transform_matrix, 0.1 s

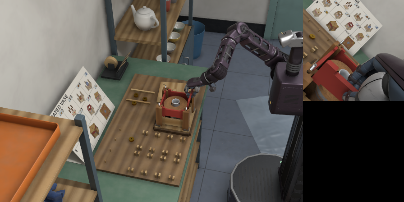R 523 94 206, 15 -4 -99, 98 -10 16, 4, tips 13 32 105, 20 48 105, 6 48 105, -9 36 47, -18 35 43. Base. Camera 464 1537 1468, 13 -73 -67, -99 -14 -4
matrix: 0.102 0.983 0.152 0.523 0.995 -0.097 -0.040 0.094 -0.025 0.156 -0.988 0.206; gripper: 0.004; thumb: 0.013 0.032 0.105; index: 0.020 0.048 0.105; middle: 0.006 0.048 0.105; ring: -0.009 0.036 0.047; little: -0.018 0.035 0.043
base: 0.000 0.000 0.000

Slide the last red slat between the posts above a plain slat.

matrix: 0.100 0.994 0.045 0.528 0.994 -0.099 -0.040 0.094 -0.035 0.048 -0.998 0.205; gripper: 0.000; thumb: 0.014 0.044 0.101; index: 0.019 0.042 0.103; middle: 0.005 0.042 0.102; little: -0.018 0.034 0.043
